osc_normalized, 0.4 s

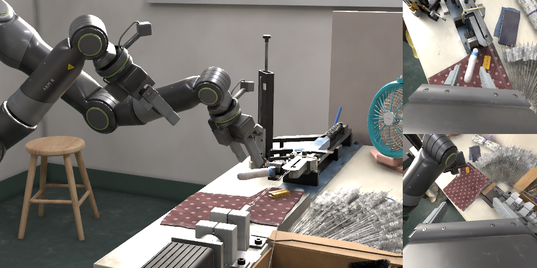R 614 129 273, 37 57 -73, 80 -60 -6, 110. L 707 383 117, 25 44 -86, 89 -45 2, 47. Camera 1244 -1006 549, -42 88 -24, 90 43 -1

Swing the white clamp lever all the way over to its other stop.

[0.000, 0.000, 0.000, 0.000, 0.000, 0.000, -1.00, -0.032, -0.007, -0.223, 0.012, 0.017, -0.032, 0.15]
